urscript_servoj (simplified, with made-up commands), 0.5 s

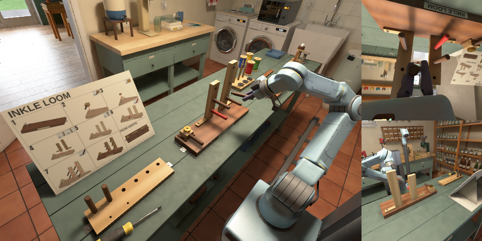R joints 95 60 141 122 -93 95 -3, 387 -110 179, 65 4 -76, -32 92 -22, 14. Torso joints 274. Camera 140 576 601, 51 -57 -65, -72 -70 5
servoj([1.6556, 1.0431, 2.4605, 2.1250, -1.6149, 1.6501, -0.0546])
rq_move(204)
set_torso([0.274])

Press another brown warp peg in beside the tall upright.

servoj([1.6684, 1.0371, 2.3701, 2.0380, -1.6553, 1.6408, 0.2212])
rq_move(255)
